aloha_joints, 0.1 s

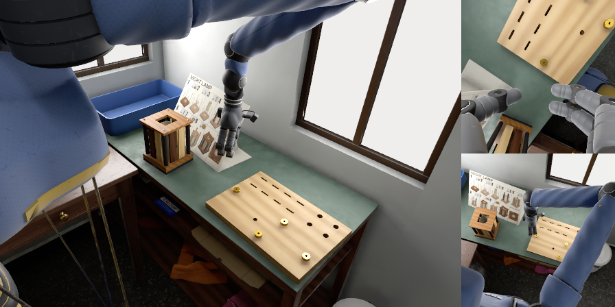R joints 97 29 -128 111 -55 -6 -29, 659 -142 956, 0 1 -100, -96 -29 0, 45, tips 0 -38 164, 15 29 160, -15 29 160. Torso joints 915. Camera -178 -670 1611, 70 44 -56, 56 -83 5
[1.697, 0.509, -2.234, 1.934, -0.959, -0.099, -0.507, 0.29, 0.000, -0.038, 0.164, 0.015, 0.029, 0.160, -0.015, 0.029, 0.160, 0.915]

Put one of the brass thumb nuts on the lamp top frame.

[1.621, 0.580, -2.182, 1.911, -1.002, -0.143, -0.788, 0.22, 0.000, -0.029, 0.159, 0.015, 0.027, 0.161, -0.015, 0.026, 0.160, 0.909]
